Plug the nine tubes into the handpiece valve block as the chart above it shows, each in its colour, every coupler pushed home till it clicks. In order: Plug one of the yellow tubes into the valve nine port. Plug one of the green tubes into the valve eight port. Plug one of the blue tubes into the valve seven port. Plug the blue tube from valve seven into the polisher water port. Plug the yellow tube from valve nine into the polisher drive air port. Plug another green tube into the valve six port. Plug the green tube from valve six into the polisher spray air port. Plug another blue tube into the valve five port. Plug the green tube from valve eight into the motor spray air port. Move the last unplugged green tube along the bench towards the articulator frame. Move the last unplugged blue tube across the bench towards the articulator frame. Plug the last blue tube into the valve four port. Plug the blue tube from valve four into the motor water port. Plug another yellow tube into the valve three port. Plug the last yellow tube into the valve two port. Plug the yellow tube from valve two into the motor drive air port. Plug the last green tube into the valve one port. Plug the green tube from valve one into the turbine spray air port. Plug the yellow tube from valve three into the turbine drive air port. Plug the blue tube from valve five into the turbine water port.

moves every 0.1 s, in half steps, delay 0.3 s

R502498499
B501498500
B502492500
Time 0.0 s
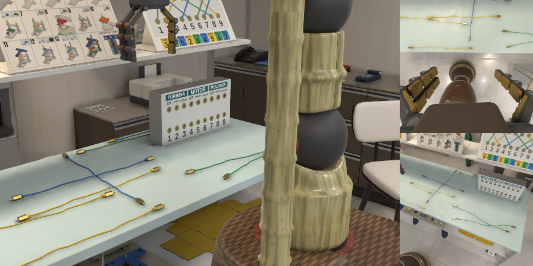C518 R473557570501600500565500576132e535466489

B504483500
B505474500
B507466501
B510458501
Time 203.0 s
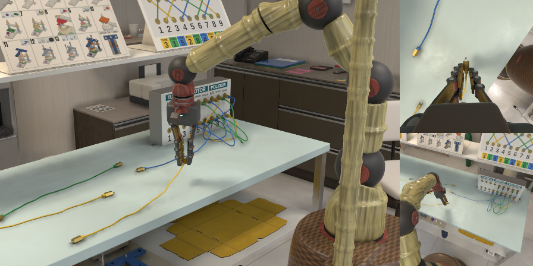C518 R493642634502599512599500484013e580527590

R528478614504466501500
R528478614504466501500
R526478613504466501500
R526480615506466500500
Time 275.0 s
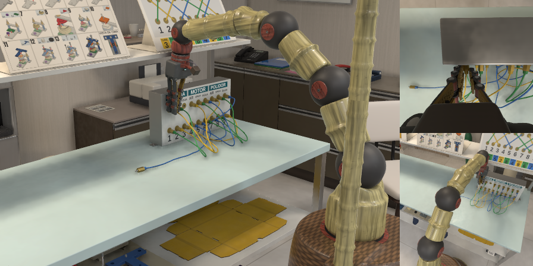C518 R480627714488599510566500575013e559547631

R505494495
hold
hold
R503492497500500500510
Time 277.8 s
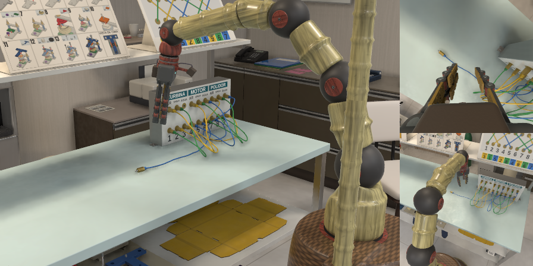C518 R469624674486599502506499600044e563536612

R477556454500458500500
R479558457500460500500
R482556460501460498500
R483558464501460498500
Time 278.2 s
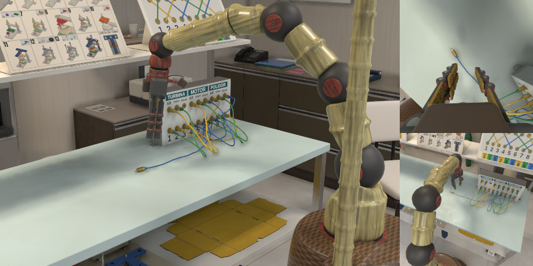C518 R464634663489599498477500597044e558538610

R487550473500462500500
R493542481500466500500
R500528492502474501500
R502516499502484501500
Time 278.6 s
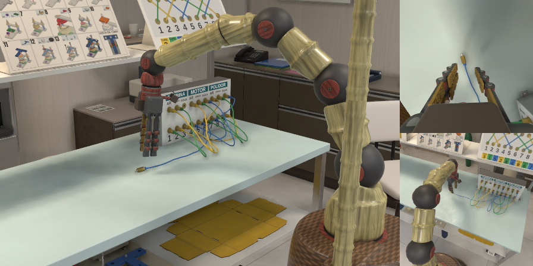C518 R459646655491599495450500587044e553542609

R504504501
R502498501500498500500
hold
hold
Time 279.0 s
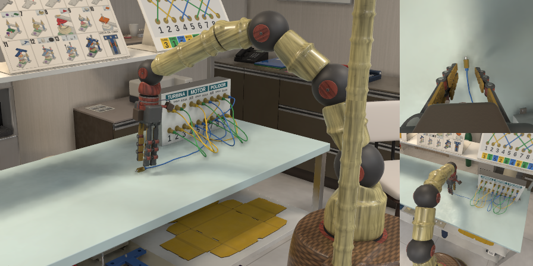C518 R458652654492600495436499577044e550545610

hold
hold
R504496501
hold
R504496501
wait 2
R502502501500500500480
R502508501
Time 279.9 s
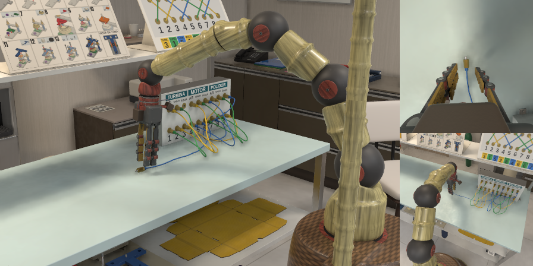C518 R458652654492600494436499577044e550545610

R502514501498498499500
R502518501
R502520501
R502518501
R502510499
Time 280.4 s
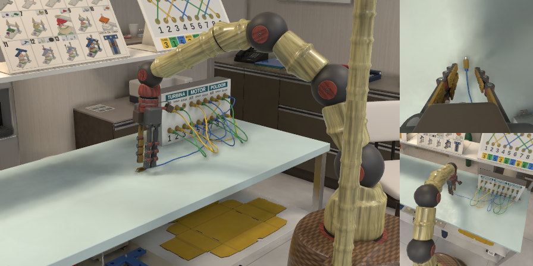C518 R458655654493600494436500577038e548546611

R502506499
R502504499500500500476
hold
hold
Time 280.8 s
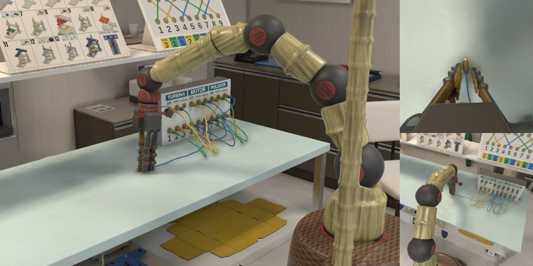C518 R458658654493600494436500576024e548547611

hold
hold
R501502502
hold
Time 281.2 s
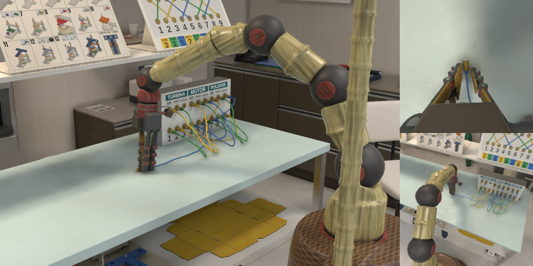C518 R458658654493600494436501576022e547547611

hold
hold
hold
hold
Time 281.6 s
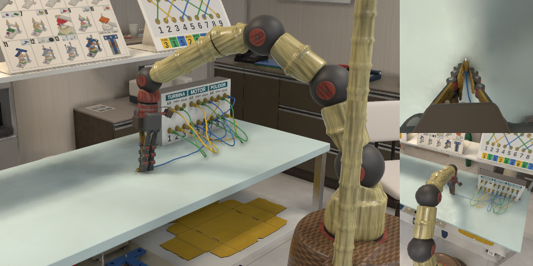C518 R458658654493600493436501577014e547548611

hold
R504492501
R506482502
R518472501499502502500
R537466496499506502500
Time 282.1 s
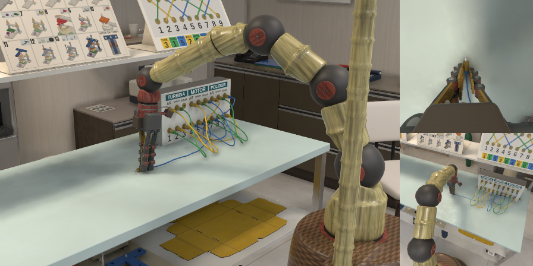C518 R458658654493600493436501577013e547547611

R565472491499512502500
R588480489498516501500
R607490488497518503500
R615494489497520503500
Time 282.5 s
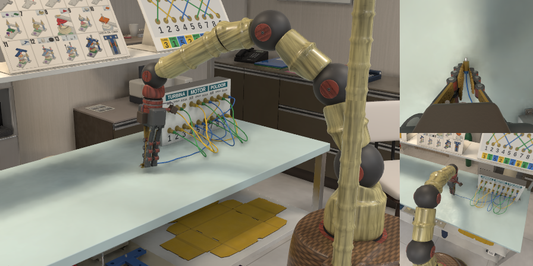C518 R463654653492599494438500578013e551544610

R618496494498522501500
R617496504498522501500
R615494518498522501500
R615494528498522501500
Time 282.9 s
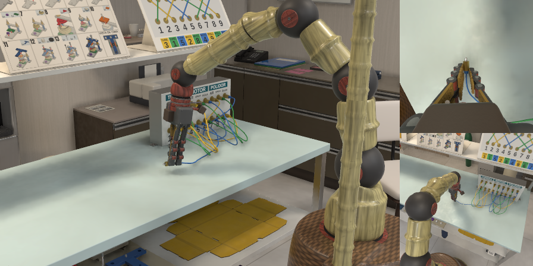C518 R484653651488599494449499586013e568535604

R613492534498522501500
R612492538498522501500
R602482545500524500500
R589470554500526500500
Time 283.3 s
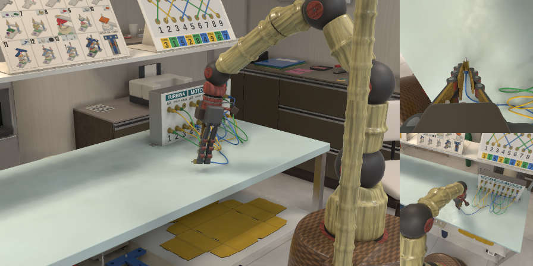C518 R508652655484599494463500593013e584529599

R567452566501530498500
R546440579501534498500
R527430589501536498500
R510430590500536500500
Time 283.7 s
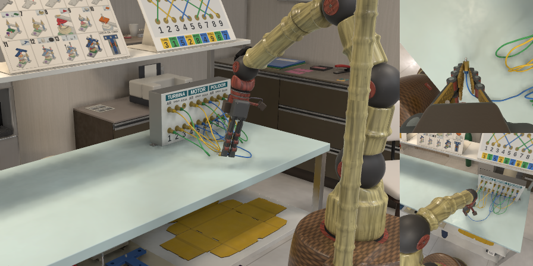C518 R528648664481598496480500598013e594526596

R488430588500538500500
R468434585501538498500
R450438584501538498500
R438444580502536501500
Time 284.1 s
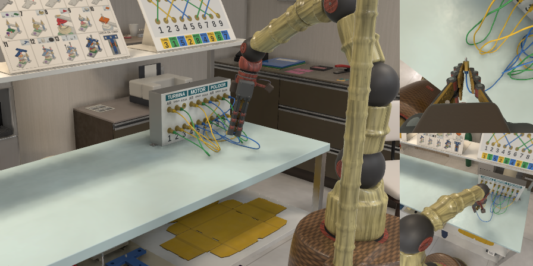C518 R532635682481598500506501600013e596525598

R430450580501536502500
R428458580501536502500
R426476579502538501500
R427496577502538501500
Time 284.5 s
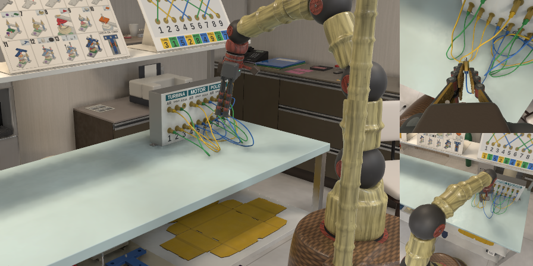C518 R521623699483598505532501595013e589527609

R431518568501534502500
R440532558501530502500
R455536543503522503500
R466528532504514501500
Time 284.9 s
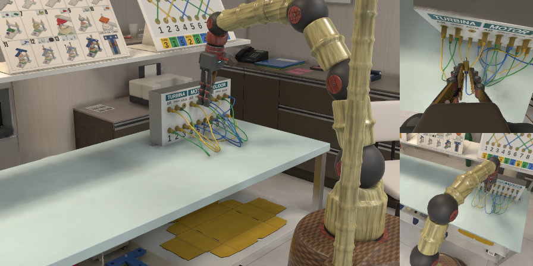C518 R504621717485599509558501581013e575537626

R479514517
R489502509
R495498503
R500496500499500502500
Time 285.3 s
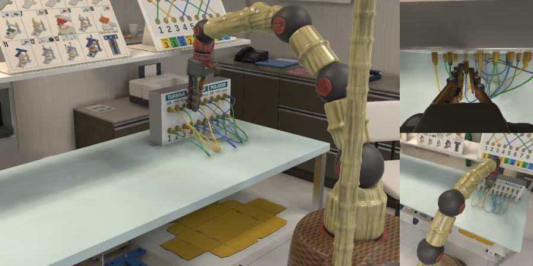C518 R497627724487598512567500574013e569542632

hold
hold
hold
hold
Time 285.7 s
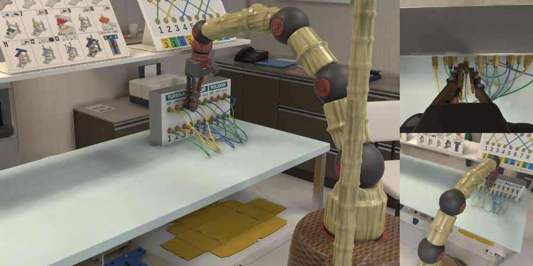C518 R496627725486598512567501574013e568544633

hold
R499498496
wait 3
R500494500
R498494501501500498500
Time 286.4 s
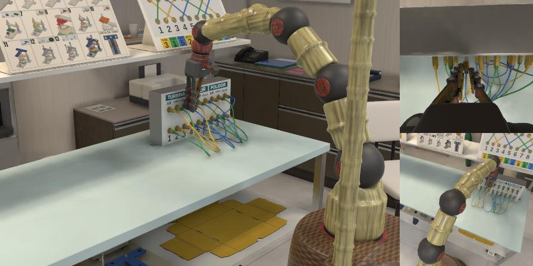C518 R496628725486598512567501574013e568544633

R495496505
R493496504
R495488505
R495482505
R492482506
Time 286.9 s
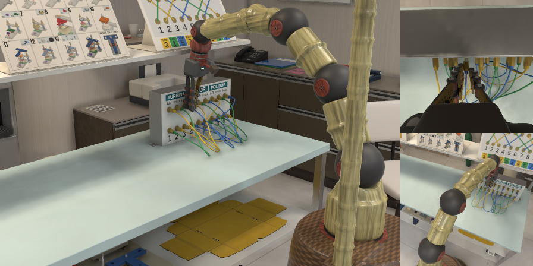C518 R495627726487598512567500574013e566545634

R492486508
R491490510
R491492510
R489494509
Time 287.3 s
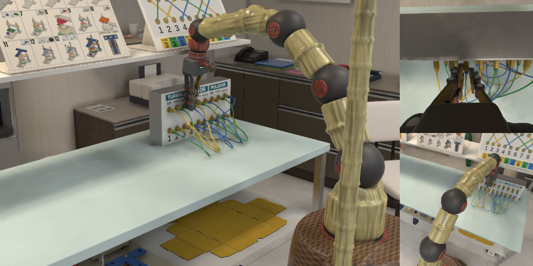C518 R494626726488599510567500574013e565546636

R492494508
R494496507
hold
R492496508
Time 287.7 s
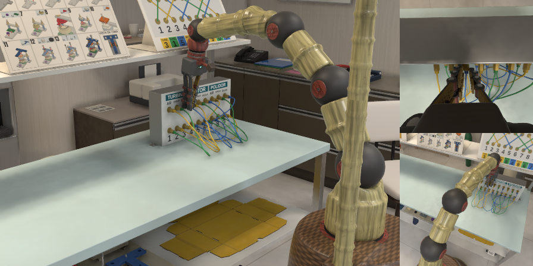C518 R493627727488599511567500574013e564547636

R491494510
R489494511
hold
hold
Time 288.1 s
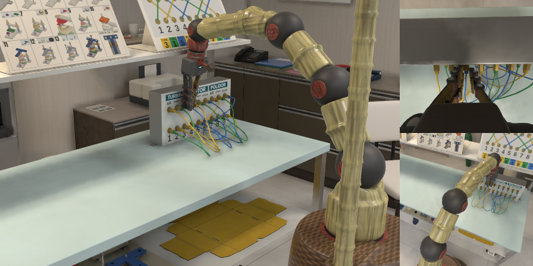C518 R493627727488599511567500574013e564548637

hold
R497494503
R503494497
R505494495
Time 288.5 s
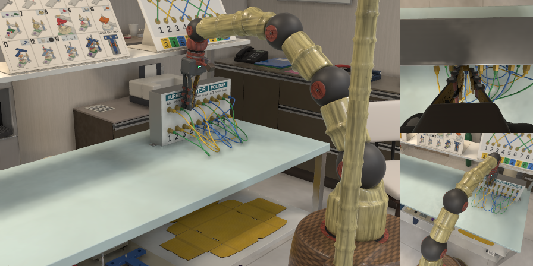C518 R493627727489599510567500574013e563549638

hold
hold
hold
hold
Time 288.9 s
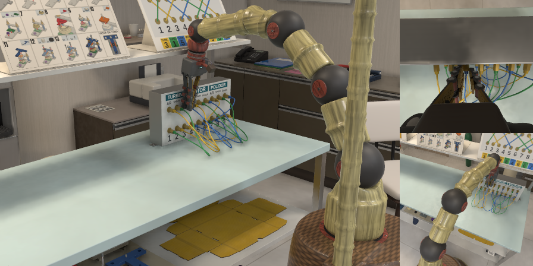C518 R493627727487598512567500574013e565546635

R503492497502502501510
hold
hold
hold
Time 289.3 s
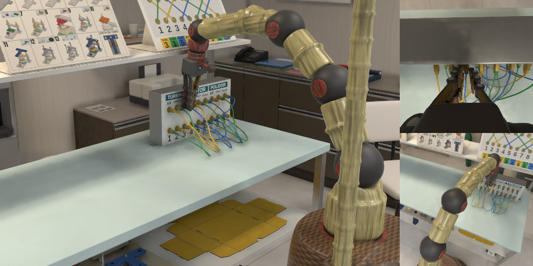C518 R493627727487598512567500574013e565546635

hold
R503494497
hold
hold
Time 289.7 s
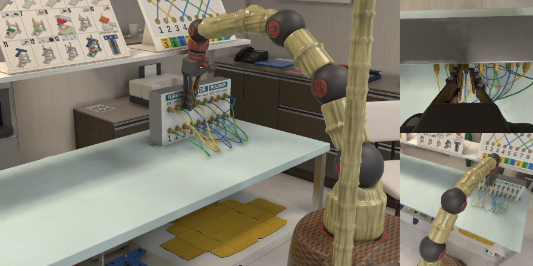C518 R494626727487598513568500574022e566545634

R503496497
R508492492
R517484482
R528472473
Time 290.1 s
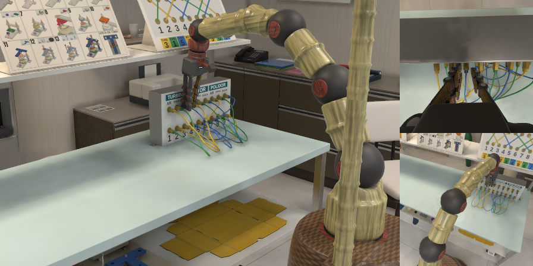C518 R493626727487598513568500574023e566545634

R542460460500500500540
R557458445500500500540
R568462434500500500540
R577472426498500499540
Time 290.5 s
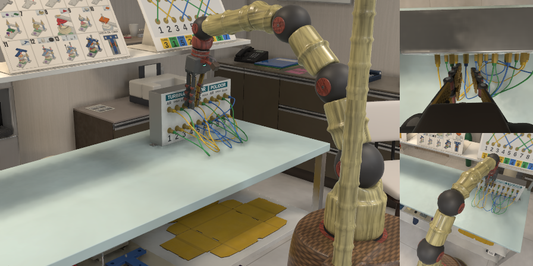C518 R499622722487598513568499574023e571540629

R579484425498500499540
R576490428499500498540
R562494441499500498540
R545494459499500498540
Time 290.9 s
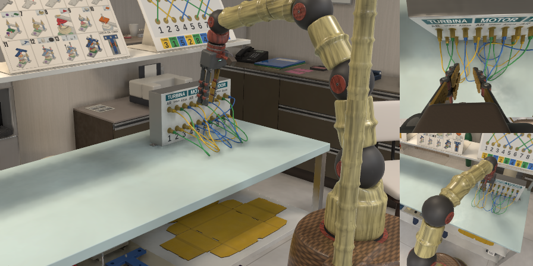C518 R512617709486598513568500574038e580532618

R525498476498500499540
R511498491498500499540
R505498497498500499533
hold
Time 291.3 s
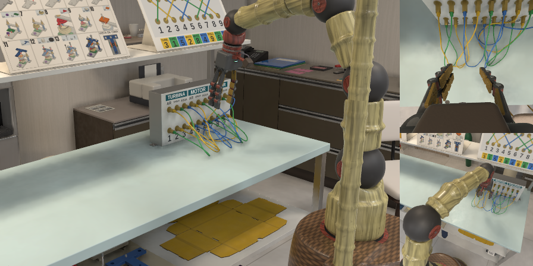C518 R523616698486598513568500574077e590526604

hold
hold
R501496498
hold
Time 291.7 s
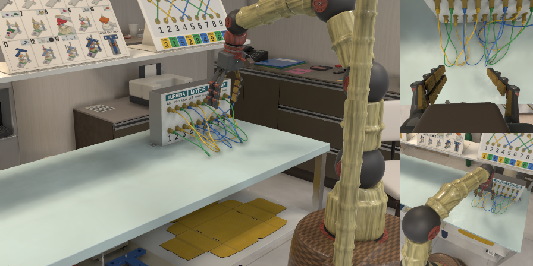C518 R523616698486598512568500574108e591526604

hold
hold
hold
hold
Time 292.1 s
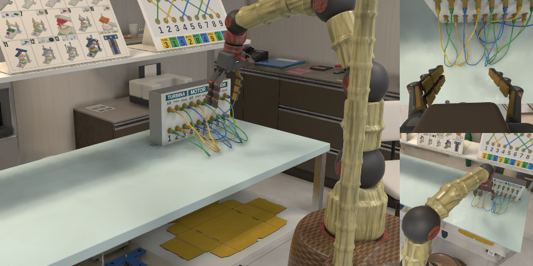C518 R523616698486598512568500574110e590526604

hold
hold
hold
hold
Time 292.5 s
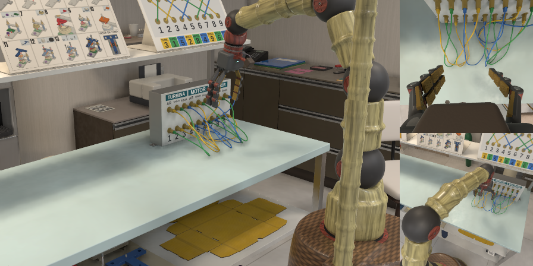C518 R523616698486598512568500574110e590526604

done
